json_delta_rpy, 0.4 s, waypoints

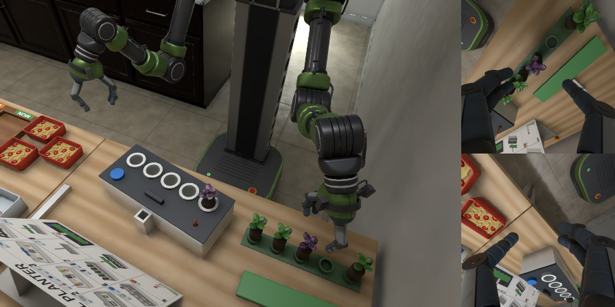R 561 -323 151, 8 12 -99, -84 54 0, 60, tips 0 -39 145, 12 38 146, -12 38 146. L 714 413 183, -1 -1 -100, 78 63 -1, 75, tips 0 47 145, 12 -45 146, -12 -45 146. Base. Camera 1100 322 788, -62 -22 -75, -39 92 6

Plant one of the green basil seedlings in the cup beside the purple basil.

{"right": {"position": {"x": 0.0, "y": 0.3, "z": 0.1}, "grip": 0.48, "thumb": {"thumb_x": 0.0, "thumb_y": 0.1, "thumb_z": 0.0}, "index": {"index_x": 0.0, "index_y": 0.4, "index_z": 0.0}, "middle": {"middle_x": 0.0, "middle_y": 1.1, "middle_z": 0.0}}, "left": {"position": {"x": -2.2, "y": 121.2, "z": -33.0}, "rotation": {"roll": 0.6, "pitch": 0.0, "yaw": 5.8}, "grip": 0.60, "thumb": {"thumb_x": 0.0, "thumb_y": -0.2, "thumb_z": 0.0}, "index": {"index_x": 0.0, "index_y": -0.1, "index_z": -0.2}, "middle": {"middle_x": 0.0, "middle_y": 0.0, "middle_z": -0.1}}}
